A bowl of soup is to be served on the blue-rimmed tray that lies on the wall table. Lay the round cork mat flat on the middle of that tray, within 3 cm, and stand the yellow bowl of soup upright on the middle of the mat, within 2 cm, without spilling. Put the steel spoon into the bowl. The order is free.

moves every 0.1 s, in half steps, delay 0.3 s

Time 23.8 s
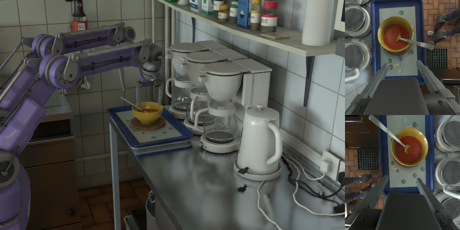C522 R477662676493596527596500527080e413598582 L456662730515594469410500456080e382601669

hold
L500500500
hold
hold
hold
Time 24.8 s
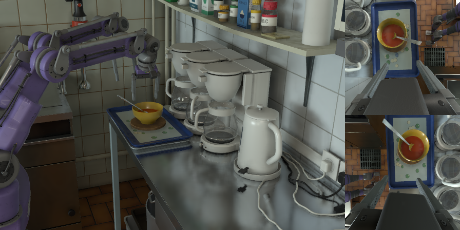C522 R474654670492596527596500527080e409592577 L450654733515594469410500456080e379600669

hold
hold
hold
hold
hold
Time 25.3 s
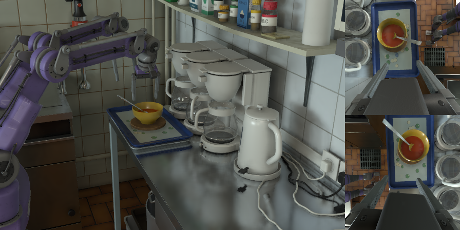C522 R474654670492596527596500527080e409592577 L450654733515594469410500456080e379600669

hold
hold
hold
hold
hold
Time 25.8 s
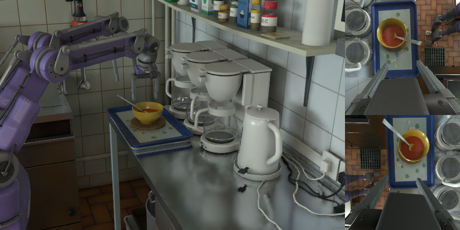C522 R474654670492596527596500527080e409592577 L450654733515594469410500456080e379600669

done
